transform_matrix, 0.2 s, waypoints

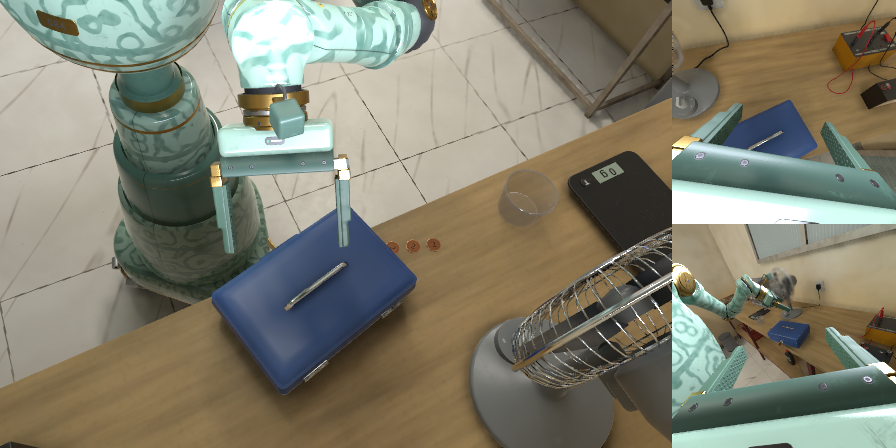R 423 -66 394, -11 97 -21, 99 10 -4, 110. L 361 413 258, 63 32 -71, 34 -93 -12, 110. Camera 595 502 747, -48 -8 -87, -30 95 8
right matrix: 0.015 0.994 -0.108 0.423 0.211 0.103 0.972 -0.066 0.977 -0.037 -0.208 0.394; gripper: 0.110
left matrix: 0.703 0.339 0.625 0.361 0.168 -0.933 0.317 0.413 0.691 -0.117 -0.713 0.258; gripper: 0.110

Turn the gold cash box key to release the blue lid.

right matrix: 0.014 0.994 -0.108 0.422 0.210 0.103 0.972 -0.066 0.978 -0.037 -0.207 0.394
left matrix: 0.681 0.457 0.573 0.346 0.229 -0.875 0.426 0.398 0.696 -0.159 -0.701 0.210
